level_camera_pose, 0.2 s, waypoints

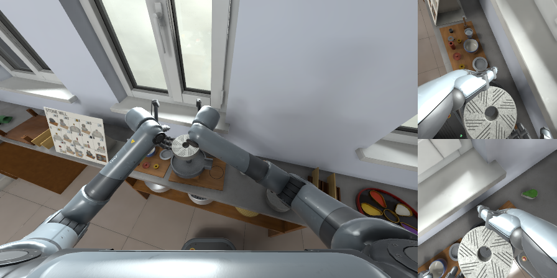R -82 498 424, -75 63 20, 66 69 28, 7, tips 71 87 86, 29 108 119, 6 114 127, -18 109 120. L -144 493 418, 74 62 25, 67 -70 -24, 8, tips 71 -87 86, 29 -108 120, 6 -115 127, -18 -108 121. Base. Head 0 50. Camera 781, 0 77 64, 100 0 0
R480625356425563520566569528007t500500500i500500500m500500500r500500500 L464623354574562525567430476008t500500500i500500500m500500500r500500500 B500500500 E500500

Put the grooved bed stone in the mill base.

R474626354421558519561574528000m500473504r503465504 L469626354580555525560424475000m500527505r503535504 E501500
